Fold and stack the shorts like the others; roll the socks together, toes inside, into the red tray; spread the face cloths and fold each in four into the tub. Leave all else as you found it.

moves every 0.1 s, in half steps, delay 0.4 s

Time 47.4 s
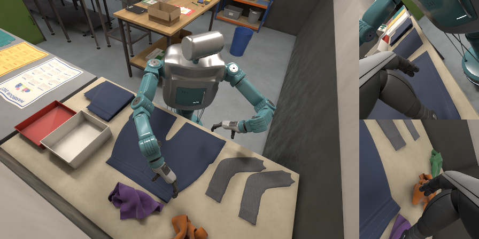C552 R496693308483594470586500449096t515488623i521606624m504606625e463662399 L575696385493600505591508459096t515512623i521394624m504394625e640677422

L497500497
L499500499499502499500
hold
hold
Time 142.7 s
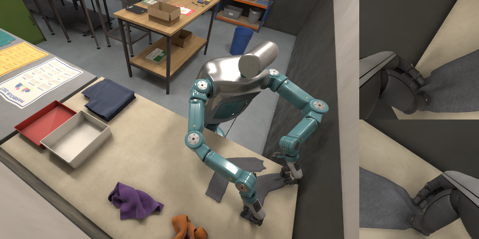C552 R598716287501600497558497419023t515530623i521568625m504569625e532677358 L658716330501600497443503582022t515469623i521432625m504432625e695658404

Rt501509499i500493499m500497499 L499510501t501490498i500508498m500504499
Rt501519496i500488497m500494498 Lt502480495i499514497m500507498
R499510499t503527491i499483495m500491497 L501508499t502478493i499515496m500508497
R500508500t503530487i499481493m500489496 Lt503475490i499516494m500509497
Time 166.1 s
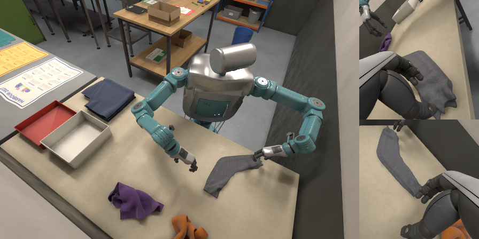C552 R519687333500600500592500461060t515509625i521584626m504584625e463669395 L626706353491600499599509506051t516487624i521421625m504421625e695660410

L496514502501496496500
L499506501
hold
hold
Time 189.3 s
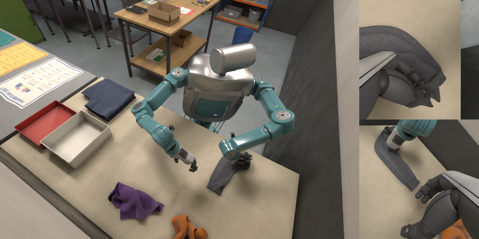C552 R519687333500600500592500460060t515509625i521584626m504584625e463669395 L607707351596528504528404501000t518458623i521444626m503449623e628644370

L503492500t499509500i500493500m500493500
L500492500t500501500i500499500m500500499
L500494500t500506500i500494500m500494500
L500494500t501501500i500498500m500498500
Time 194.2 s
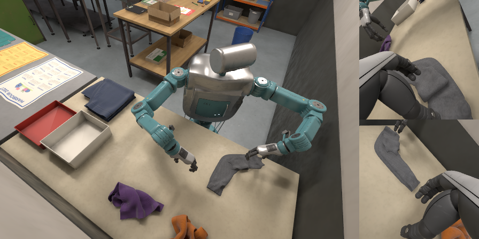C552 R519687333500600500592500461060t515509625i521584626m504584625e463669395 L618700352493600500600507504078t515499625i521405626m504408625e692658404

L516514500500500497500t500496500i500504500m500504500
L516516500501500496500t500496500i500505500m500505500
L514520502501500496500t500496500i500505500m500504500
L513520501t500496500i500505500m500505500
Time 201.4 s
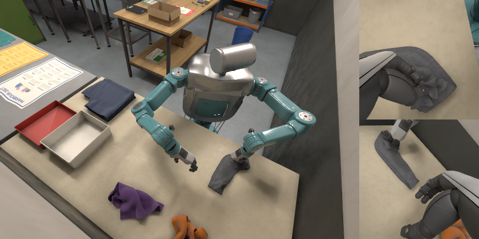C552 R519687333500600500592500461060t515509625i521584626m504584625e463669395 L602709352564577503577436503000t518455622i521441626m503450622e655650374

L500500500
hold
hold
hold
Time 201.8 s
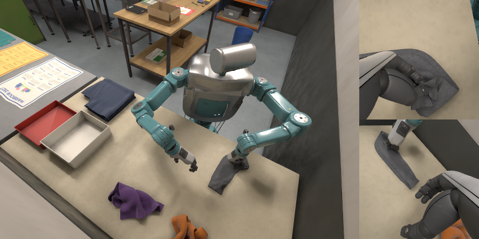C552 R519687333500600500592500461060t515509625i521584626m504584625e463669395 L599710352568574503574432503000t518455622i521441626m503451622e651650373

L501498499
L503498500t501477488i499523490m501503498
L504496501t499495497i499511496m501497501
L504494501t498510502i501500499m501490503
L503494500i504502499m501491503
L503494500t497517503i503495500m501486503
Lt498508501i501497500m500495501
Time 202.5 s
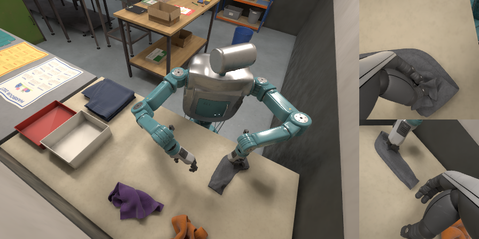C552 R519687333500600500592500461060t515509625i521584626m504584625e463669395 L599710352567574503574433503000t517455622i520441626m503450622e651650373

L501496499t499508500i500492500m500493500
L501494499t500501500i499498500m500500499
L500494500t500505500i500493500m500495500
L501496501t500502500i500498500m500498500
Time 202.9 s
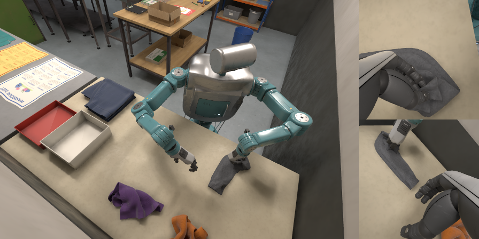C552 R519687333500600500592500460060t515509625i521584626m504584625e463669395 L600709352567574503574433503013t515467625i522440625m504438626e652650373

L500496500t500507500i500493500m500493500
L500494500500500503500t501502500i500499500m500498500
L494494500499500507500t501506500i500494500m500494500
L490492499499500510500t500502500i500498500m500498500
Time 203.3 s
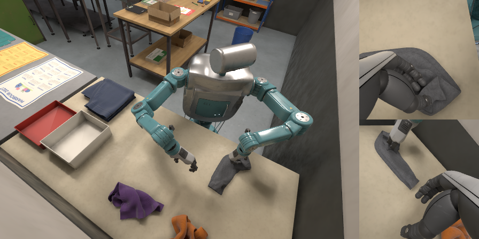C552 R519687333500600500592500460060t515509625i521584626m504584625e463669395 L600708352567574503574433503023t515472625i521434625m504434625e652649373

L484492500501500511500t500507500i500493500m500493500
L482492500499500513500t500502500i500498500m500499500
L480494498499500513500t500507500i500494500m500494500
L480494498499500513500t500502500i500499500m500499500
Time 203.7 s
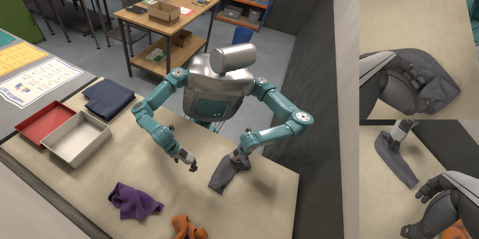C552 R519687333500600500592500461060t515509625i521584626m504584625e463669395 L600707352566575503575434503031t515476624i521431625m504430625e653649373

L484492500499500513500t500507500i500493500m500493500
L492492501500500516500t500501500i500499500m500498500
L500490500498500520500t500506500i500493500m500493500e533500514
L503490500499500523500t500502500i500499500m500499500
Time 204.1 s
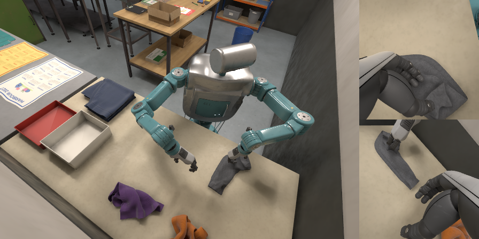C552 R519687333500600500592500461060t515509625i521584626m504584625e463669395 L596705352559581502581441503040t515481624i521425625m504425625e654649374

L504488501499500526500t500507500i500493500m500494500
L504486501500500527500t500502500i500499500m500499500
L506486500499500526500t500507500i500493500m500493500
L506488500500500524500t500502500i500498500m500498500
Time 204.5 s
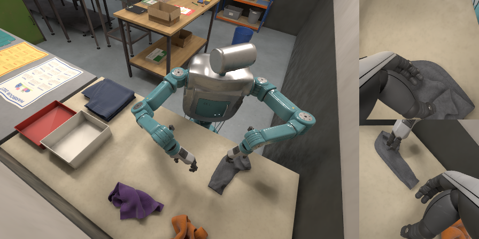C552 R519687333500600501592500461060t515509625i521584626m504584625e463669395 L594704351549587502587451504050t515485625i521421625m504420625e657650375

L506492500500500524500t500507500i500493500m500493500
L506496500500500524500t500502500i500498500m500498500
L507498501499500523500t500508500i500493500m500493500
L510500501498500520500t500503500i500498500m500497500
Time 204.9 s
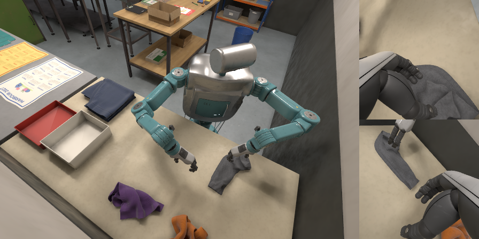C552 R519687333500600500592500461060t515509625i521584626m504584625e463669395 L594701351531595501595469504060t515490625i521416625m504416625e666652379

L514500499500500518500t500508500i500493500m500492500
L518502500500500518500t500503500i500497500m500497500
L520502502500500516500t500508500i500492500m500492500
L518502500499500513500t501503500i500496500m500497500
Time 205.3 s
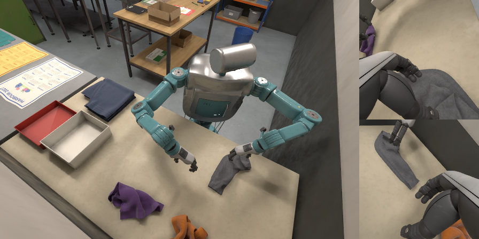C552 R519687333500600500592500461060t515509625i521584626m504584625e463669395 L594700352515599500599485504070t515496625i521410626m504410625e673656384

L513502501499500510500t501508499i500493500m500492500
L507502501500500506500t501506498i500494498m500492499
L503500500500500503500i500494499m500493500
L501500499t500503499
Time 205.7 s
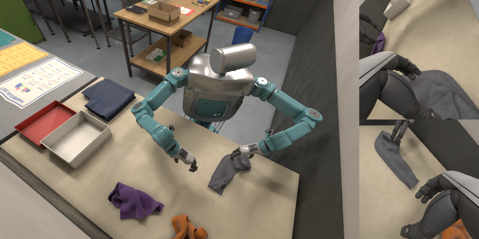C552 R519687333500600500592500461060t515509625i521584626m504584625e463669395 L598701352502600500600498504084t515503625i522404626m504404626e680659389

hold
hold
hold
hold
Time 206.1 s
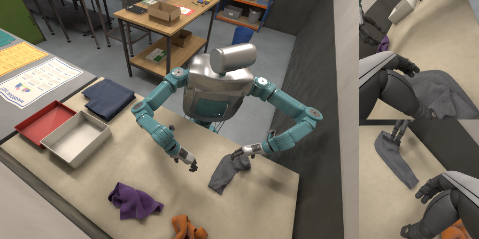C552 R519687333500600500592500460060t515509625i521584626m504584625e463669395 L599701352496600500600504504096t516511623i522394624m504394625e682661392

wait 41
L501500501500500503500
L503500503501500508500
L506502502500500516500
L507504504500500521500
L507508504499500523500
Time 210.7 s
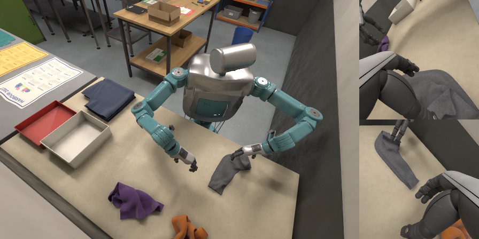C552 R519687333500600500592500461060t515509625i521584626m504584625e463669395 L599701352496600500600504504096t515512623i522394624m504393626e682661392

L507514501500500521500e520512526
L504520501501500514500
L500524500
L490518499
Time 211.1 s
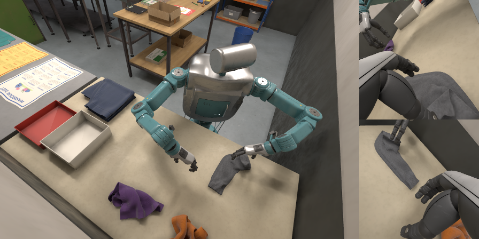C552 R519687333500600500592500461060t515509625i521584626m504584625e463669395 L600701352486599500599514504096t515512623i522394624m504393626e685663395

L480510498
L476504497
L474502496
L474500496
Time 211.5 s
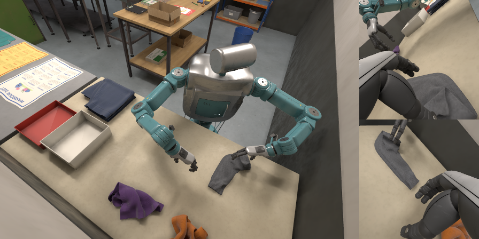C552 R519687333500600501592500461060t515509625i521584626m504584625e463669395 L600705352476597500597524504096t515512623i522394624m504393626e688666399

L474500496
L474500496
L473500497
L474502496
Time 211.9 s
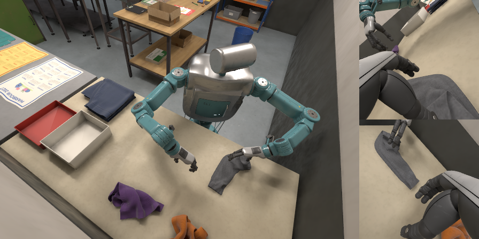C552 R519687333500600500592500460060t515509625i521584626m504584625e463669395 L596706352476597500597524504096t515512623i522394624m504393626e685667396

L474502496
L476502497
L476502497
L474504496
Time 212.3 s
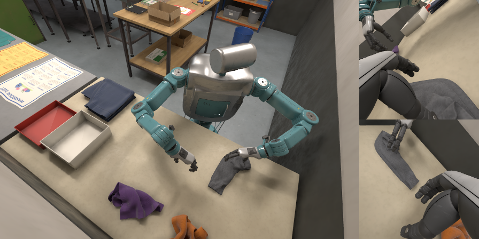C552 R519687333500600500592500461060t515509625i521584626m504584625e463669395 L589706351476597500597524504096t515512623i522394624m504393626e681667391

L474504496
L474504496e484496485
L474504496
L477504496
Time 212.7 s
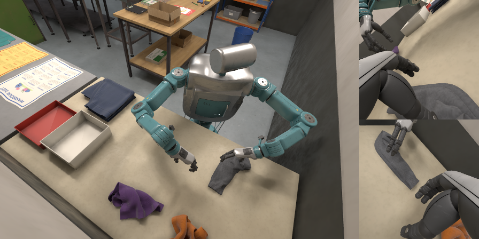C552 R519687333500600500592500461060t515509625i521584626m504584625e463669395 L584707350476597500597524504096t515512623i522394624m504393626e677668388

L481504497
L487502497
L491502498
hold
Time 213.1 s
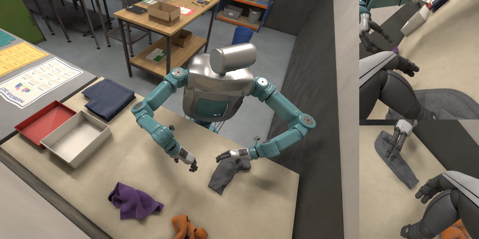C552 R519687333500600500592500461060t515509625i521584626m504584625e463669395 L578708349476597500597524504096t515512623i522394624m504393626e674668385

hold
hold
hold
hold
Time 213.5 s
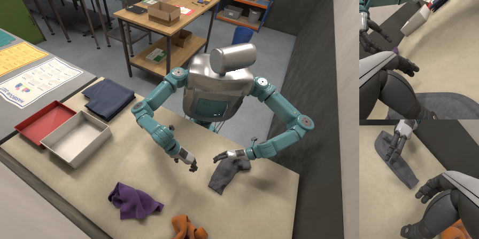C552 R519687333500600500592500461060t515509625i521584626m504584625e463669395 L576708349476597500597524504096t515512623i522394624m504393626e672668384

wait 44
L504494501500500497500
L511488499500498494500
L524480500501496487500
L534474501500496479500
L540470500500496473500
L544472502501496469500
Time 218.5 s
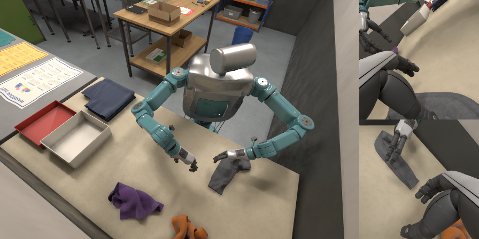C552 R519687333500600501592500461060t515509625i521584626m504584625e463669395 L577708349477597500597523504096t515512623i522394624m504393626e672668384

L543484503504494466500
L540496503504494466500e488462492
L536508502504496466500e487468491
L531514504504496466500
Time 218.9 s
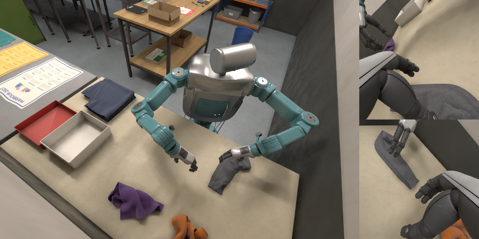C552 R519687333500600500592500461060t515509625i521584626m504584625e463669395 L585702349493600499599507507096t515512623i522394624m504393626e674662384

L523518501504496469500
L513518501503496473500
L506524502502498483500
L501528501
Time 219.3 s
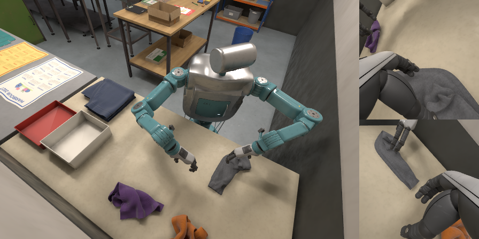C552 R519687333500600501592500460060t515509625i521584626m504584625e463669395 L594702350518598502598482511096t515512623i522394624m504393626e672654383

L506526500
L510518501
L516508503500500503500
L521504503499500504500
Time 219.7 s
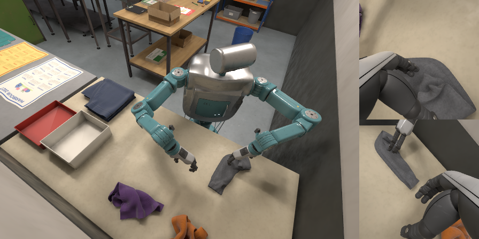C552 R519687333500600500592500461060t515509625i521584626m504584625e463669395 L597707350534594504593466512096t515512623i522394624m504393626e668653380

L521502503
L521502503499500504500
L521502503499500513500
L520506502497500521500
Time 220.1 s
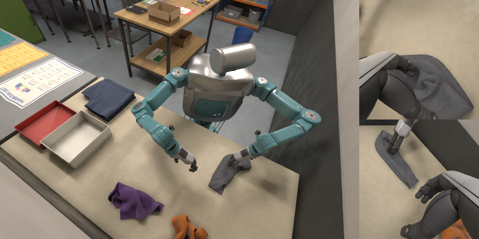C552 R519687333500600500592500461060t515509625i521584626m504584625e463669395 L600710351532595504594468512096t515512623i522394624m504393626e671654382

L514510502496500529500
L511514502496500531500
L510516501496500531500
L508516499497500527500
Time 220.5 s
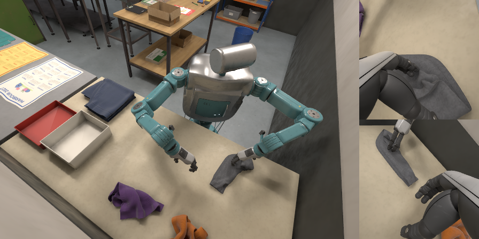C552 R519687333500600500592500460060t515509625i521584626m504584625e463669395 L604710351526597503596474513096t515512623i522394624m504393626e675656385

L506512500497500519500
L503508500498500511500e511500512
Le504494504
hold
